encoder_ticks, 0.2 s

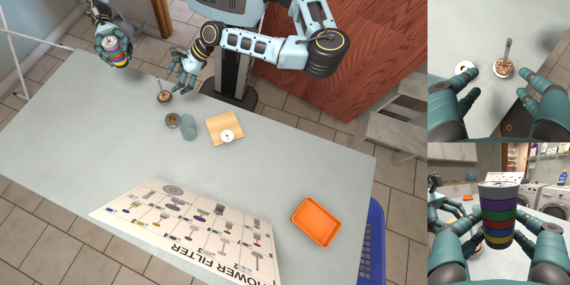R joints 72 102 -95 129 23 26 141, 444 -226 190, 63 77 -7, 77 -63 0, 43, tips 19 -29 131, 19 30 131, -19 30 131, -19 -29 131. L joints 92 36 -99 131 -128 56 -32, 407 -40 110, 43 -51 -75, -76 -65 1, 60, tips 19 38 131, 19 -38 131, -19 -38 131, -19 38 131. Torso joints 642. Base. Camera 794 294 725, -34 -17 -93, -41 91 -1
2868,3207,962,3518,2305,2348,3647,43,19,-29,131,19,30,131,-19,30,131,-19,-29,131,3097,2462,921,3538,591,2686,1684,60,19,38,131,19,-38,131,-19,-38,131,-19,38,131,642,0,0,2048

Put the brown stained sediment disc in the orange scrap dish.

2861,3233,964,3502,2310,2369,3648,28,19,-20,129,19,14,127,-19,16,128,-19,-15,128,3036,2476,891,3508,480,2556,1629,61,19,38,131,19,-39,131,-19,-39,131,-19,38,131,642,0,0,2048
